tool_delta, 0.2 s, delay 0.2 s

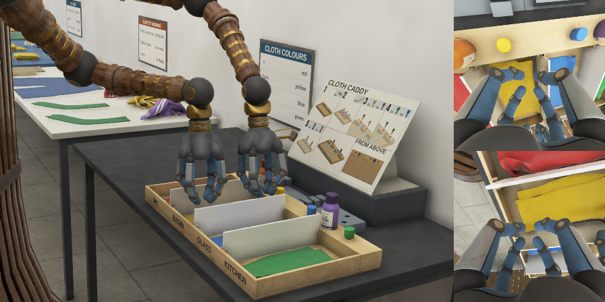R -47 600 1564, 6 99 -13, 90 -11 -42, 30, tips 0 -25 179, 28 0 179, 0 25 179, -27 0 179. L 124 604 1645, 10 98 -19, 91 -17 -38, 30, tips 0 25 179, 28 0 179, 0 -25 178, -28 0 179. Base. Camera 1521, 1 29 96, 100 -3 0

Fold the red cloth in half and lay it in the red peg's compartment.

R498502492499500500501t500500500i500500500m500500500r500500500 L497502491500500500501t500500500i500500500m500501500r500500500 B500500500
